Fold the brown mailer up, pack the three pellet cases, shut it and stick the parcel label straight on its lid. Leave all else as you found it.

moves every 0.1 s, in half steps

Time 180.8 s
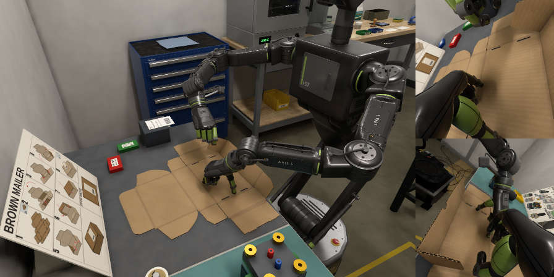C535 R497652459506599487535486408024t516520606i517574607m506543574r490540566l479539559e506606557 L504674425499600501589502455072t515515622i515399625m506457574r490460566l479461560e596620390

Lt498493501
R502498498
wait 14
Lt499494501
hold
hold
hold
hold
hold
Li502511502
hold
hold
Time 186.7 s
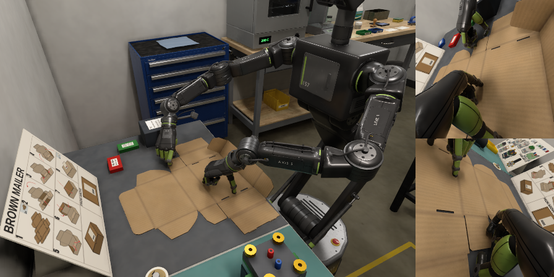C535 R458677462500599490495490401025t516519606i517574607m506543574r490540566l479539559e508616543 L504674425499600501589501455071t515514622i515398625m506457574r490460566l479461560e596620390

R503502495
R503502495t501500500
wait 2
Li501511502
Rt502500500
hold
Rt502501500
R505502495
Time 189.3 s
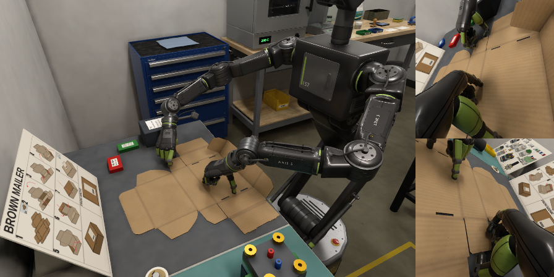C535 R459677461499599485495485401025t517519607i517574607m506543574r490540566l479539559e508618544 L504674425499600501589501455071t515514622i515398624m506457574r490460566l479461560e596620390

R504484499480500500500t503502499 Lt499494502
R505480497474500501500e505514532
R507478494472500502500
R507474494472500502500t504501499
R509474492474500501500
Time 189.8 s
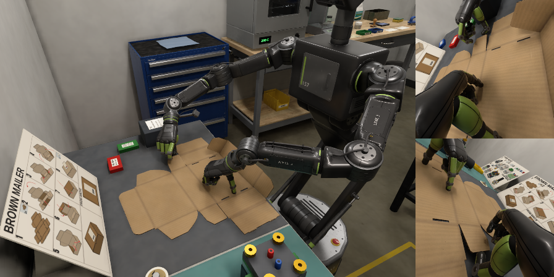C535 R459672461498593464495464407025t518519606i517574607m506543574r490540566l479539559e510622552 L503674425498600501589502455072t515515622i515399625m506457574r490460566l479461560e597620390

R510474490476500501500 Lt499493501
R510482490484500499500t502501500
hold
R507498492
R507500492498500500500 Lt500493502i502510503
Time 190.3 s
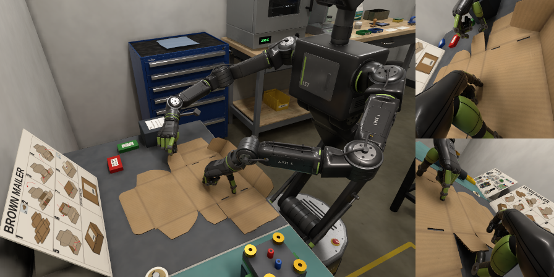C535 R459668460498589454495453412024t518520606i517574607m506543574r490540566l479539559e511625555 L504674425499600501589501455071t515514622i515398624m506457574r490460566l479461560e597620390

Rt503500500
hold
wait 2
R505500493
R505498493t503500501 Lt499494501
Rt502500501 Lt499494501i501509502
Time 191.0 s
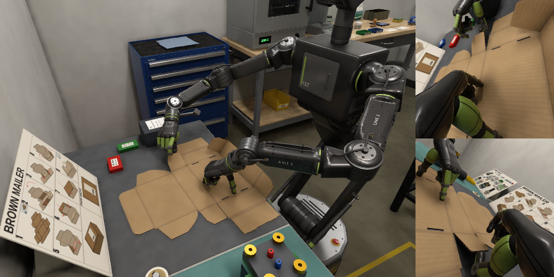C535 R459667460498588453496453412024t519519606i517574607m506543574r490540566l479539559e511625555 L504674425499600501589501455071t515514622i516399625m506457574r490460566l479461560e597620390

Li501508502
R505500495 Lt499494501
hold
Rt501500500
hold
Li501508502
hold
R505498493
R510490488496500499500
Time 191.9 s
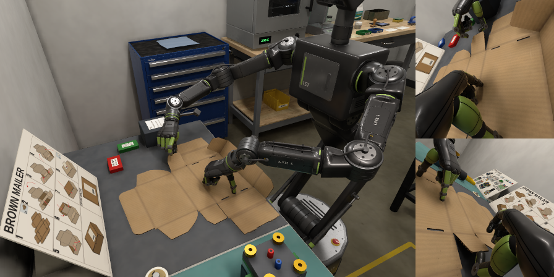C535 R459668460498588453496453412025t518519606i517574607m506543574r490540566l479539559e511625555 L504674425499600500589501455071t515513622i515398625m506457574r490460566l479461560e596620390

R514480479
R518482468504498501500
R522488457513496505500
R526496448522492508500 Li502507501
R529506443527488513500
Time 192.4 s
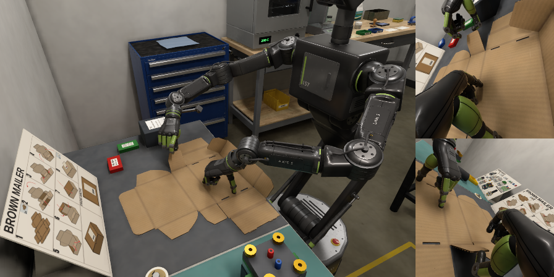C535 R462662454496591460499460409023t518521605i517574607m506543574r490540566l479539559e509619552 L504674425499600500589501455071t514513622i514398625m506457574r490460566l479461560e596620390

R534516440528486517500t502498502 Li503507502
R537526441524486519500t500497502e494474452 Lt501495501i503508502
R536536446519486521500t499495503e500486459 Li503509503
R529540453510486518500e505502466 Lt502496501i502510503
R527520455503486514500t499497501 Li501511503
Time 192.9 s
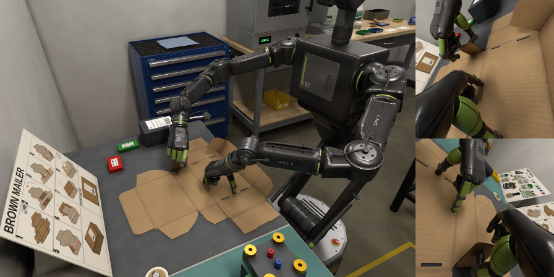C535 R470665441484596477517479404026t519518607i517574607m506543574r490540566l479539559e507613540 L504674424499600501589501455070t516513622i517399625m506457574r490460566l479461560e596620390

R525524464506486509500t498499501 Li500510502
R522534471505490505500t498500500 Lt499495501
R517538476t499501500 Li500509502
R511530483502498502500t500502499 Li500509502
R506516491
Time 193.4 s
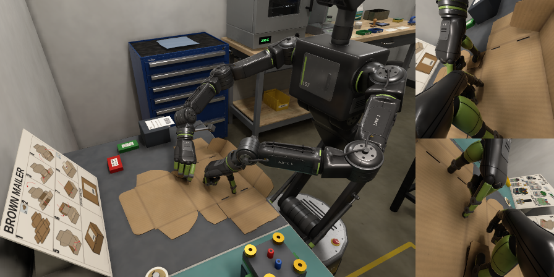C535 R475674434482596479525484405026t517518607i517574607m506543574r490540566l479539559e510617531 L504674425499600501589501455070t515513622i516399625m506457574r490460566l479461560e596620390

R504500497500500500500
R504482499500502498500t502501500 Li499509502
R504452499501502496500 Lt499495501
R507428503503502493500e486454509
R509414512504504489500t499501500
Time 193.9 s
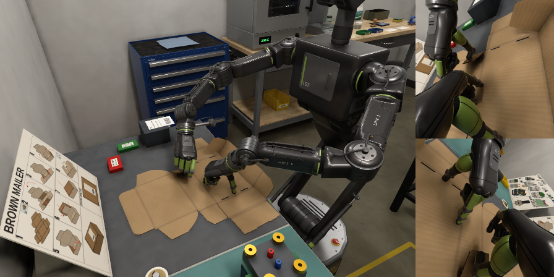C535 R476665433484597480524485404025t519519607i517574607m506543574r490540566l479539559e508611532 L504674425499600501589501454070t515513622i515399625m506457574r490460566l479461560e596620390

R512416520503504485500
R507444515502502489500t498500500 Lt500494501
R503480505 Li500508501
hold
Lt500495501
